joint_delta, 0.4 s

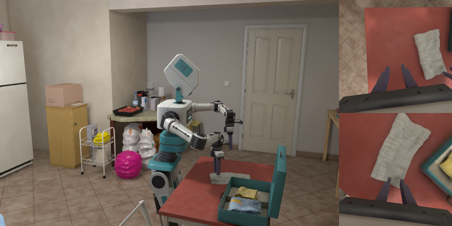R joints 76 42 -95 119 73 -80 50, 371 -134 73, 3 5 -100, 48 -88 -3, 32. L joints 89 38 -89 110 85 -89 74, 442 139 171, 8 0 -100, 5 -100 0, 40. Torso joints 388. Base. Camera 553 -2091 895, -25 95 -21, 97 26 0

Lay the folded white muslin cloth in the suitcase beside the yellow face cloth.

R543473496467547489347513 L500500500500501500500500 B500500500
